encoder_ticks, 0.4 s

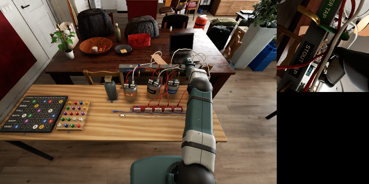R joints 18 73 48 -20 -76, 890 -298 323, 54 -79 -30, 83 55 6, 3, tips 17 33 106, 19 58 107, 7 46 62. Torso joints 801. Base. Camera 18 172 949, 65 -1 -76, -1 -100 0
2251,2879,2599,1824,1178,3,17,33,106,19,58,107,7,46,62,801,0,0,2048

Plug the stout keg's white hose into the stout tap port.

2249,2906,2610,1746,1133,0,18,44,102,22,46,100,7,46,62,801,0,0,2048
